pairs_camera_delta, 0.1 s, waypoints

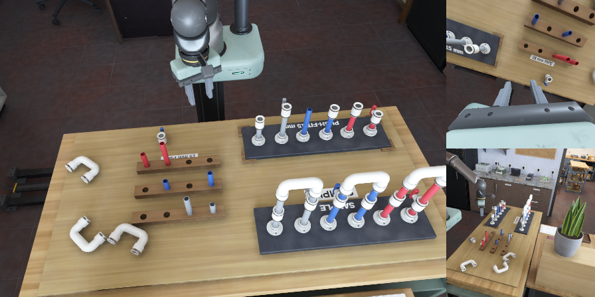R -59 -137 854, 5 60 80, -88 40 -25, 40. Base. Camera 803, -4 -60 -80

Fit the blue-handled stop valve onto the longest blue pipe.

position x=-66 y=+14 z=+17 rotation rx=+0.6 ry=+5.2 rz=+7.6 | base forward=+0 left=+0 turn_left=+0.0
